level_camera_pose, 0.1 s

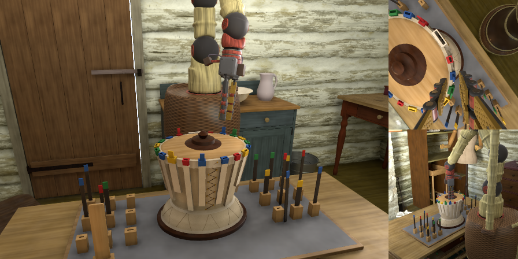R 99 229 850, -11 98 -15, 36 18 92, 23. Base. Camera 551, 0 32 95, 100 0 0
R525557463489598485536518592023 B500500500

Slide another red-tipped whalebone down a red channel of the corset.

R519555458490599486532516593023
